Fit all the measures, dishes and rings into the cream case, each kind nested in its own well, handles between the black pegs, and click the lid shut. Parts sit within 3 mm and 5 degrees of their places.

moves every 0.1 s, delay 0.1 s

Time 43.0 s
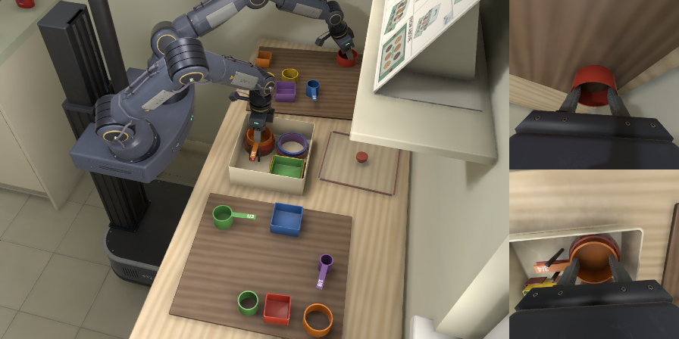C549 R502774519499600500522500597056e456665478 L592776636540591514467500594052e496694613

R499504500
hold
R499500499
hold
R499500499500500500490 L499498499
L499492499
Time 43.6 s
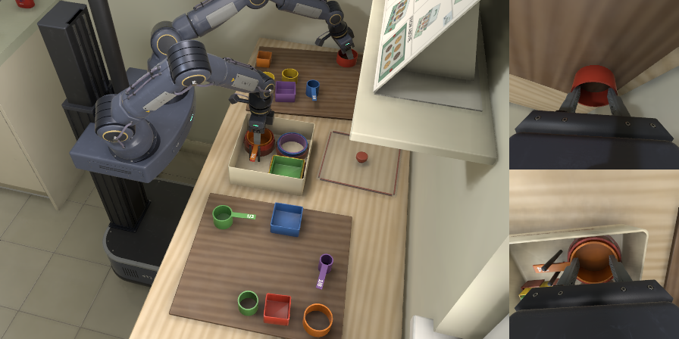C549 R502775519500600500523500597056e457667477 L592776636540591514467500594052e496694613

L498484499
L498471499
R499498500 L498461499
R498494500 L494455495
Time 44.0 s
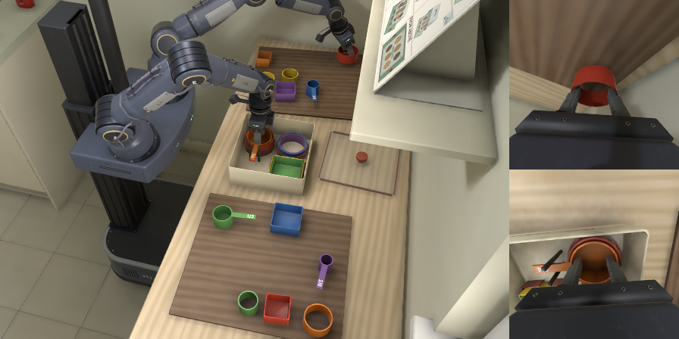C549 R502776519499600500523500597046e457667477 L592771636540591514467500594052e495690613

R499489500 L488454489
R499479499 L480471482
R499469499 L476488479
R499462500 L479497483
